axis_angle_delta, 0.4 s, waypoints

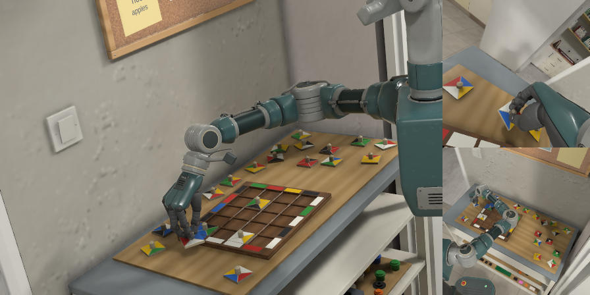R 611 -21 915, 0 0 -100, 47 88 1, 5, tips 15 36 125, 24 55 126, 7 57 126, -10 40 59, -22 41 54. Base. Camera 43 1323 1691, 30 -88 -37, -95 -26 -16

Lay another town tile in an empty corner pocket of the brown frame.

position: -9.8 -3.8 0.0; rotation: 0.01 0.01 1.00 24.0; gripper: 0.0; thumb: 0.1 1.0 -0.3; index: -0.1 -0.5 -0.2; middle: 0.0 -0.5 -0.2; ring: 0.0 0.1 -0.1; little: 0.0 0.1 -0.2
base: 0.0 0.0 0.0
